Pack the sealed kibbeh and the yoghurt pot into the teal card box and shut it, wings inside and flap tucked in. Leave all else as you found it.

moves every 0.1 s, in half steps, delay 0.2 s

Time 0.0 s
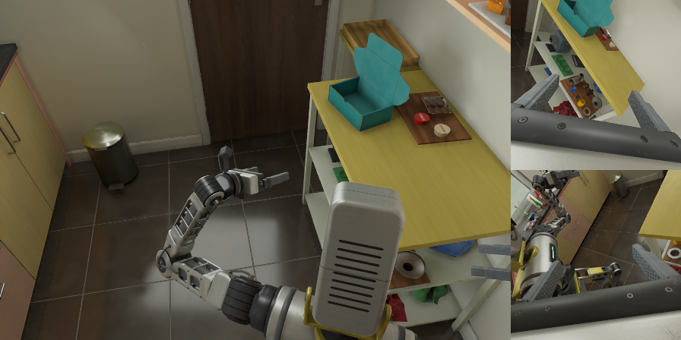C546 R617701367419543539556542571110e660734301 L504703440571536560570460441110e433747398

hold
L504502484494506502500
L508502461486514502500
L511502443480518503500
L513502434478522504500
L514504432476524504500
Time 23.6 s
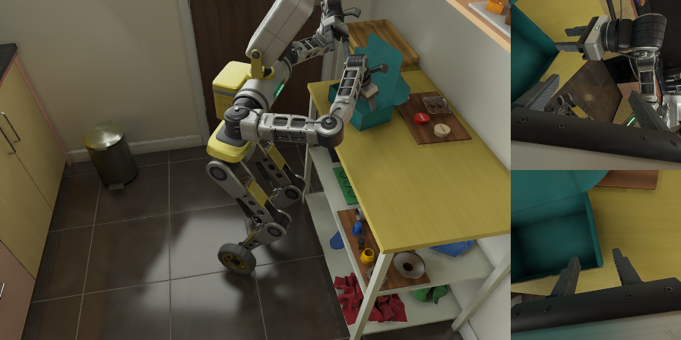C546 R601734554537591517542500409052e550703483 L572694581508556418439438452110e566725663

hold
hold
hold
hold
R507514503500500500496
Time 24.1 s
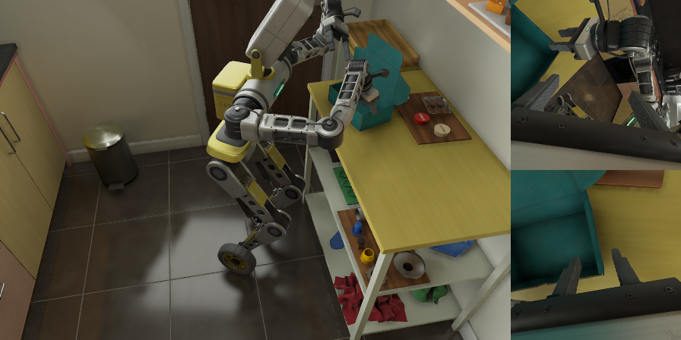C546 R601737555537591517542500409049e550704483 L572694581508556418439438452110e566725663

R513530506500500500488
R518540507
R518540507500500500495
R516538507
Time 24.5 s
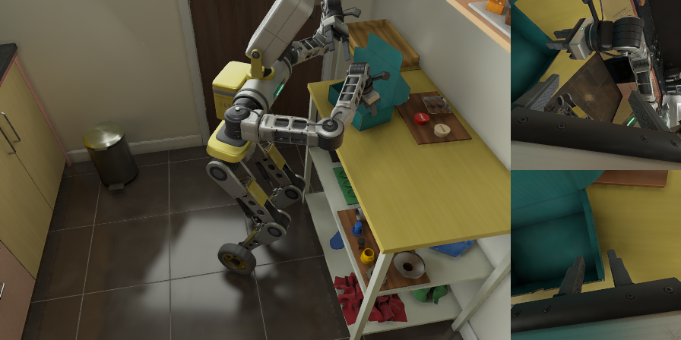C546 R604742556537591517542500409037e551707484 L572694581508556418439438452110e566725663

R514532508
R507520503
hold
hold
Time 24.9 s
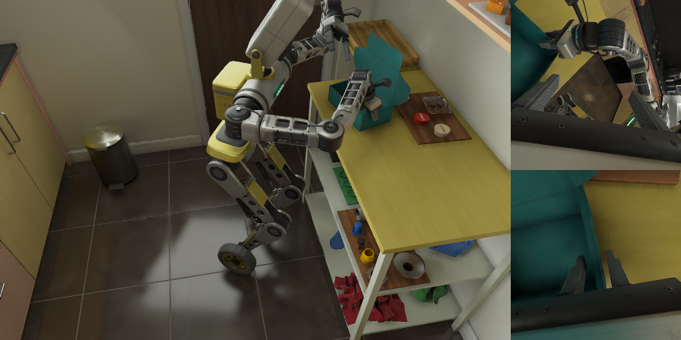C546 R607749557537592517542500409032e551710486 L572694581508556418439438452110e566725663

R500498500500500500477
hold
hold
R500500500500500500497
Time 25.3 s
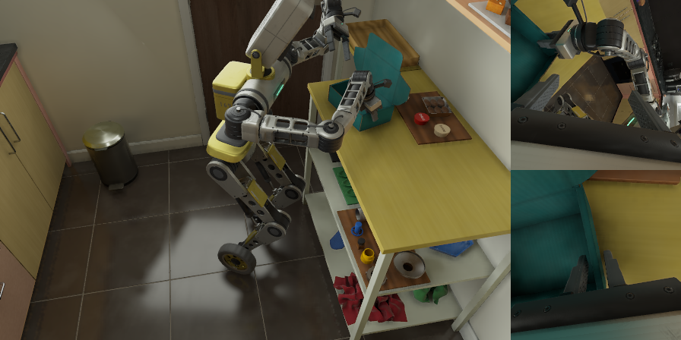C546 R607749557537592517542500409009e551710486 L572694581508556418439438452110e566725663

hold
hold
R501500496
R498498478500508500500
R494498454500516500500
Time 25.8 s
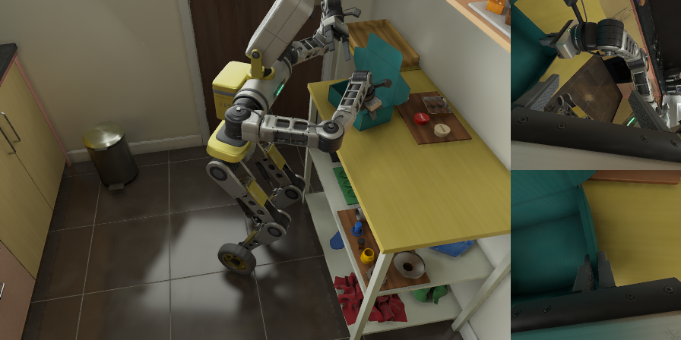C546 R607749556537592517541500409009e551710486 L572694581508556418439438452110e566725663

R491496437500520498500
R489496427500524500500
R488498423500526500500e478508447
R488498423500526500500
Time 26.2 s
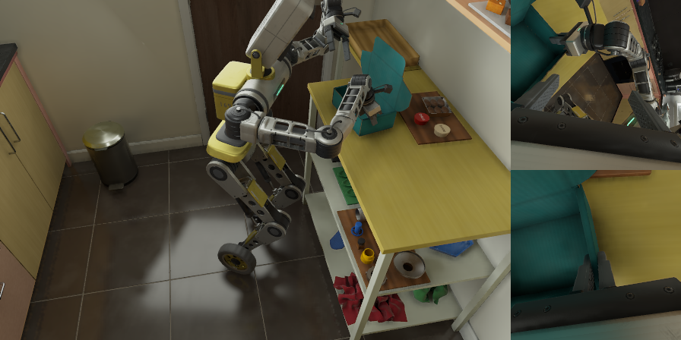C546 R605748544539591511528500404009e548710476 L572694581508556418439438452110e566725663

R488500423500526500500
R488500425500528500500
R488500425500528500500
R488500423500528500500
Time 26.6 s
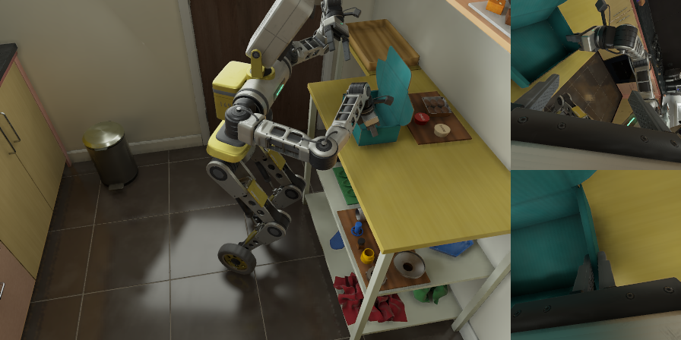C546 R602748527541591503508500400009e543711465 L572694581508556418439438452110e566725663

R488500421500528502500
R486500423502528502500
R486500425502530500500
R488502425500530500500
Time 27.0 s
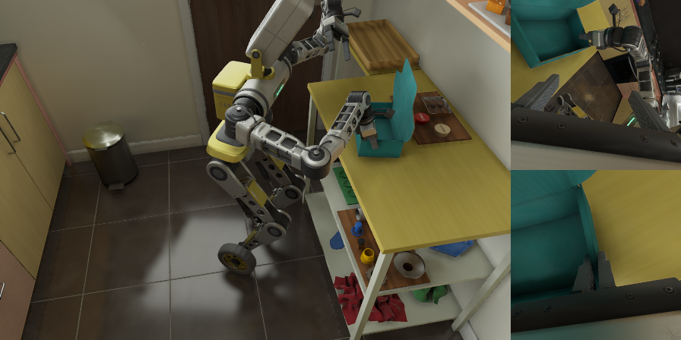C546 R599748510540592495486500401009e536711456 L572694581508556418439437452110e566725663

R490502433500526500500
R492502445500522500500
R496502468500514500500
R500500490500504500525
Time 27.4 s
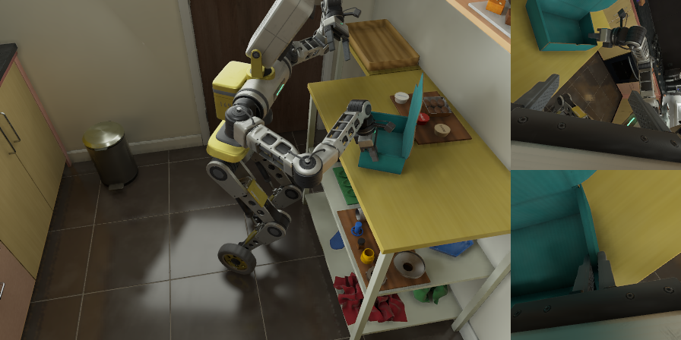C546 R597749496538592487467500406009e530712449 L572694581508556418439438452110e566725663

hold
R500500502
hold
hold
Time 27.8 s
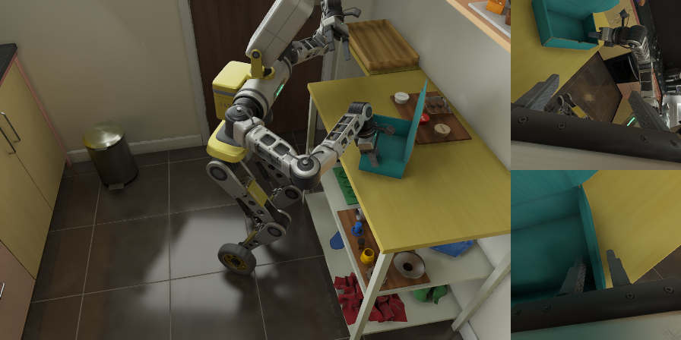C546 R597749494538591486465500406034e529712449 L572694581508556418439438452110e566725663

hold
R491480504 L521520506504502497500
R483456505 L547540514509506494500
R478436502498492500500 L566556519511508494500
R479428496496484501503 L575564521515508491500
R487438486492476501500 L579568522515510491500e481518507
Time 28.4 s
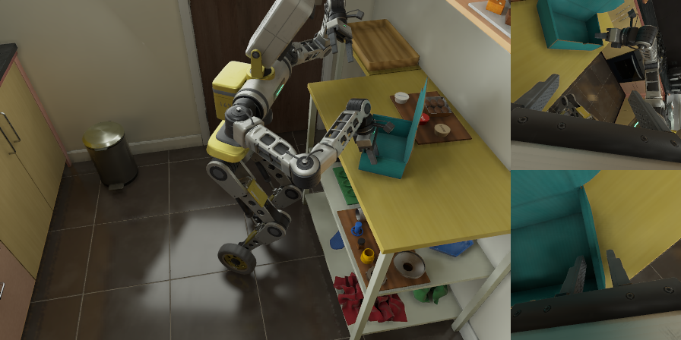C546 R595743495538591486466500406034e529708448 L579699583507559420436441451110e567732660

R498454478492470503500 L582570524515510491500e479504516
R504464475492468503500 L582570526517508491500e480488522
R504468475491468504503 L582568526518510489496e491482516
R502466475491468504500 L584562526520512488500
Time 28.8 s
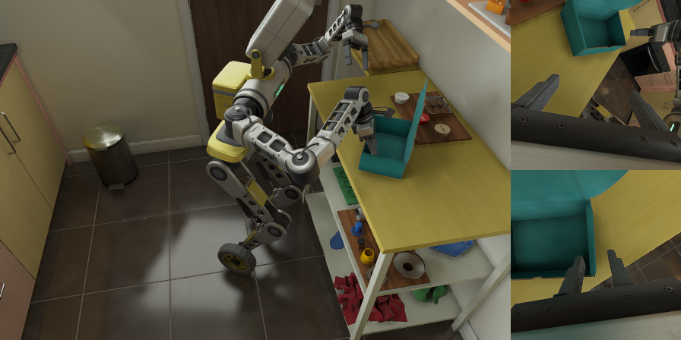C546 R593730492539591489485495401037e526703446 L596715588504567426429450451110e563734662

R504468475492468503500 L588558527522512486492
R503468473492468503500 L586550527523514484500
R502468475491466504504 L582540526525516483492e538478475
R504468475490466502500 L578528525529518483500e542472472
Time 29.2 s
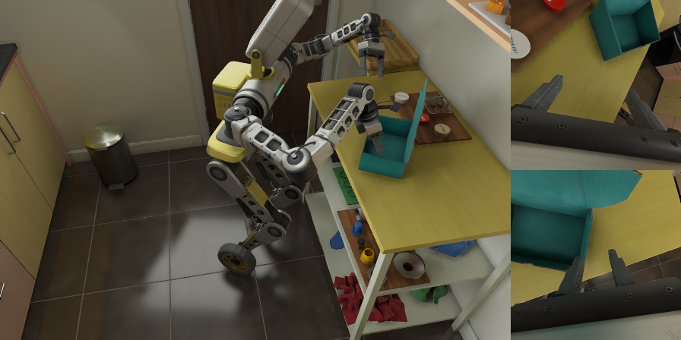C546 R593723486539592493509488401040e523700444 L614728594504577437420465452099e567730661

R504468475492468501500 L574522525529518483492e540470472
R502470475492468503500 L571520524527516483500e537472471
R502468475491466504503 L569522522527516483495e532476472
R502468475490466502500 L563536511524514486500e527488471
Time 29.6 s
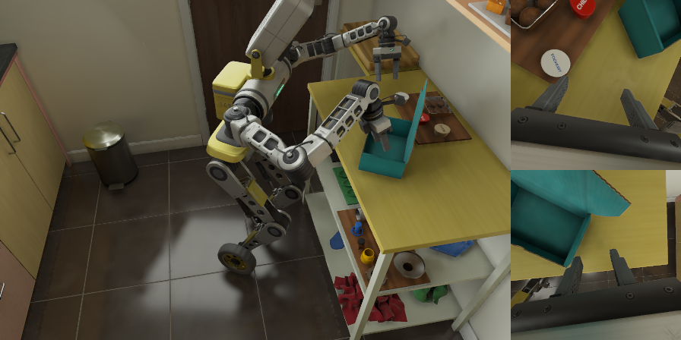C546 R594715480538592497537482409044e521697443 L633736600507589456410487459083e576724654

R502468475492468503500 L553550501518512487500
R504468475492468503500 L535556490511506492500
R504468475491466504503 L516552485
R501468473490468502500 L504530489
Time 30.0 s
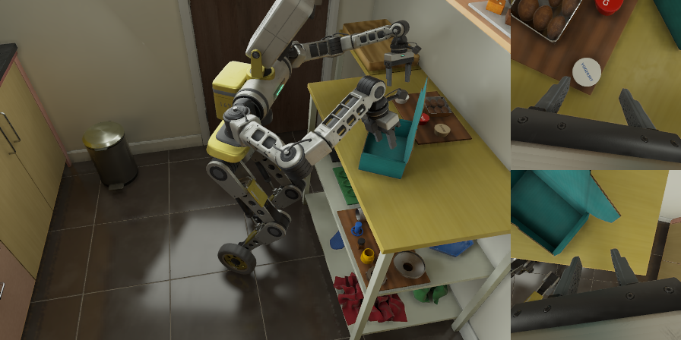C546 R594708474536593501559478422047e520693443 L644746601511594467406499467078e580724649

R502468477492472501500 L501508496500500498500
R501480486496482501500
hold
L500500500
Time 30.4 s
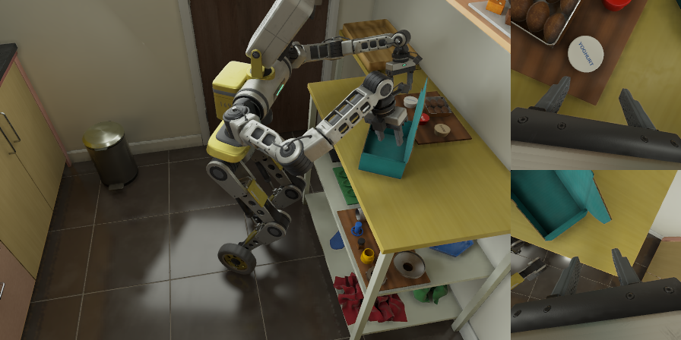C546 R595702470535594503573475436050e521690444 L644750599512594468406500467078e580726649

hold
L500500500500498500500
L505500495500486500500
L510500488500474500500
L514500485500468500500
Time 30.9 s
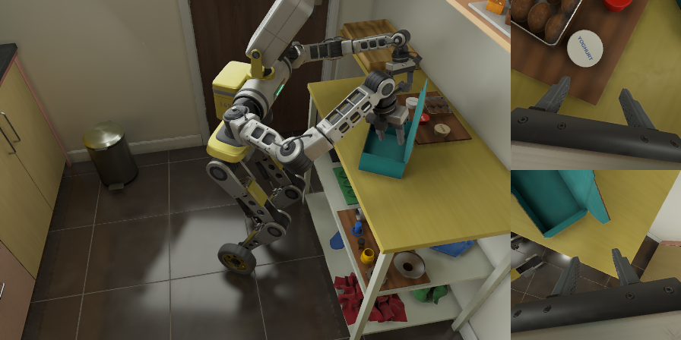C546 R595702470535594503574475437050e521690444 L645750599514594469408500460078e580726649

L514500485500466500500
L514500485500466500500
L514498487500466500500
L514500487500468500500
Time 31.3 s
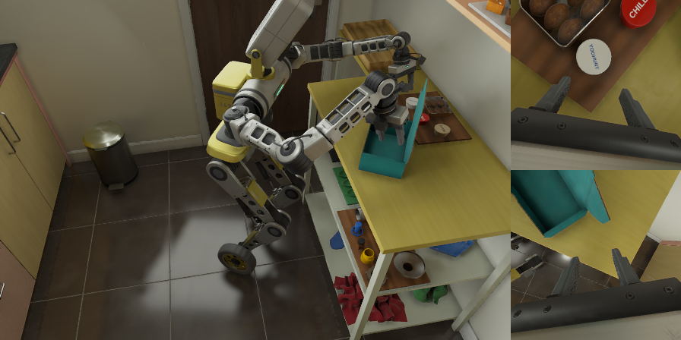C546 R595702470535594503574475437050e521691444 L648750595522594473422500438078e581726647

L512500486500468500500
L512500488500466500500
L512500488500466500497
L512500488500466500500
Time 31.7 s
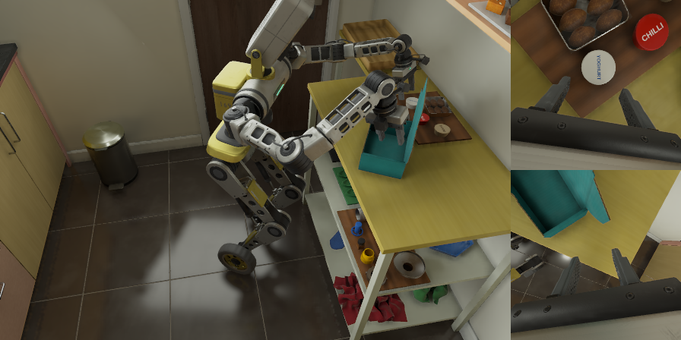C546 R595702470535594503574475437050e521691444 L651750593527594479437500422078e583727644

L514500487500466500500
L514502487500466500500
L514506487500468500500
L514518489500478500500
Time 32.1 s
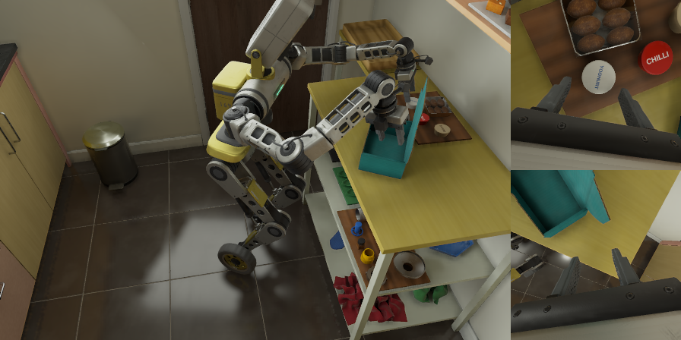C546 R595702470535594503574475437050e521690444 L654750590531594486460500408075e585727639

L513530492500490500493
L513534496500496500500
L511530496
L506518497
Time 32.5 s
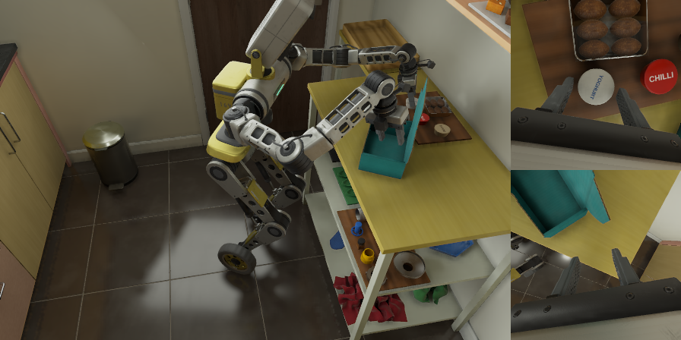C546 R595702470535594503574475437050e521691444 L657755588533594490470500405068e586729636

hold
hold
L500500500500500500491
hold
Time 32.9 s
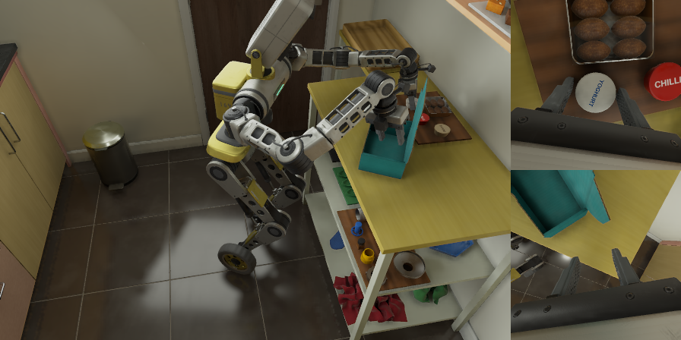C546 R595702470535594503574475437050e521690444 L657757588533594490470500405068e586730635

hold
hold
L500500500500500500497
hold
L500500500500500500497
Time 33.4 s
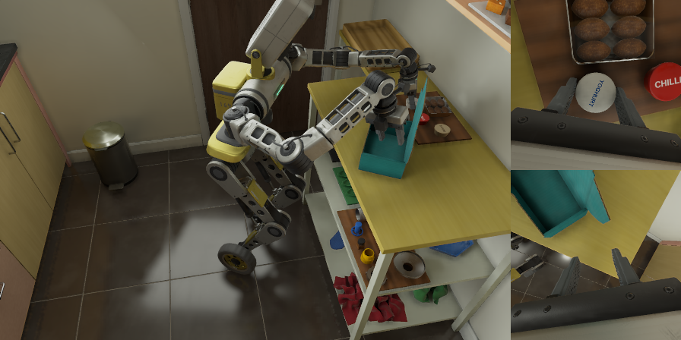C546 R595702470535594503574475437050e521691444 L657757588533594490470500405057e586730635

hold
L500488500
L500466500
L500444500
L498428498500502500500
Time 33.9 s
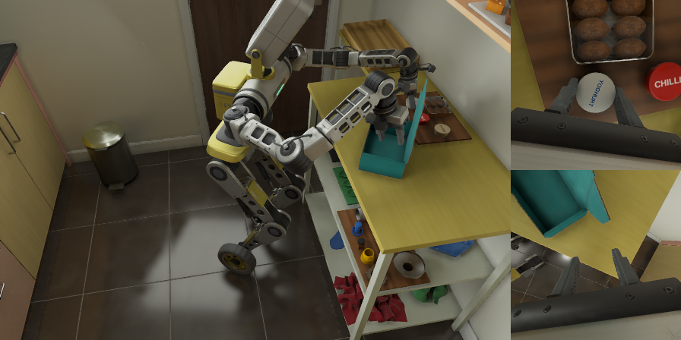C546 R595702470535594503574475437050e521691444 L657754588533594490470500405055e587729635

L486430488500510500500
L471442475500522500500
L461460466500532500500
L457476465500534500500
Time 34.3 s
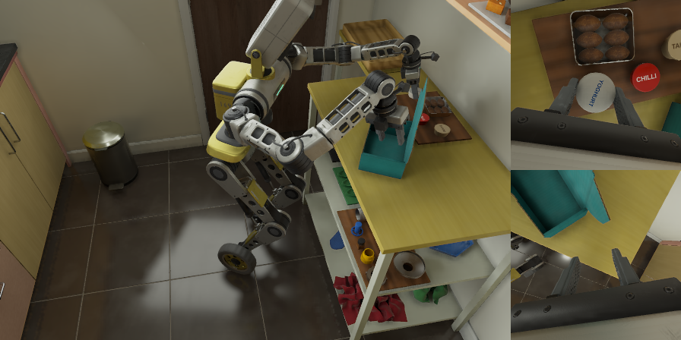C546 R595702470535594503574475437050e521691444 L655741586532594488465500406055e589723634

L455488465500534500500
L455492463500534500500
L457492463500536500500e499494506
L457492465500536500500
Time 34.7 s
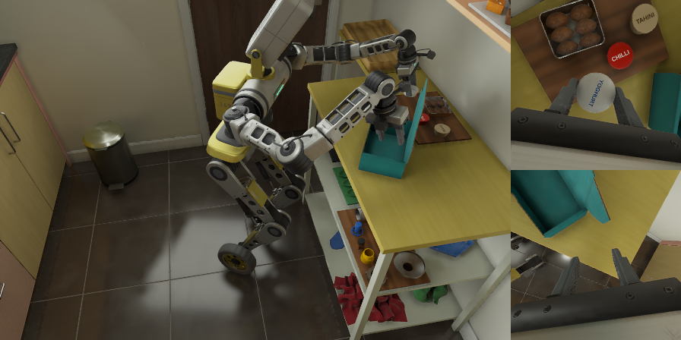C546 R595702470535594503574475437050e521691444 L646737578528594480442500418055e588723634

L457492467498534500500
L457492463498534502500e502488500
L457492463500534502500e502482502
L457490465500534500500
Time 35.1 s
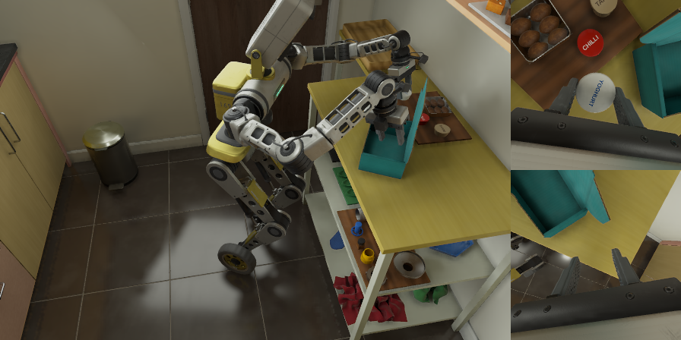C546 R595702470535594503574475437050e521690444 L635735569521594473421500439055e589721635

L455492467500534500500
L455492465500534500500e505488493
L455492465500536500500e504484497
L455492467500534500500
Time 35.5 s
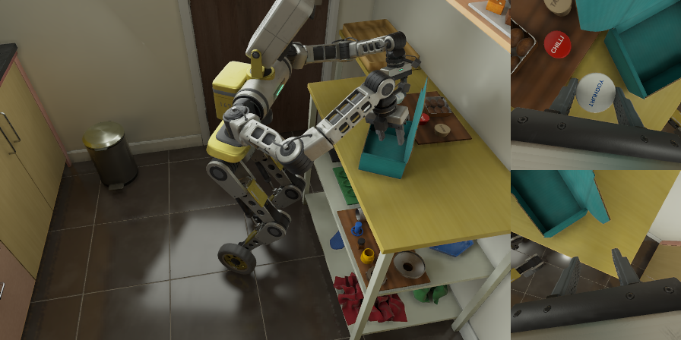C546 R595702470535594503574475437050e521691444 L626733563514594469409500459055e589719634

L455492465500534500500
L457492465500532500500e507486484
L467492473500524502500e505482493
L484496489498512502500
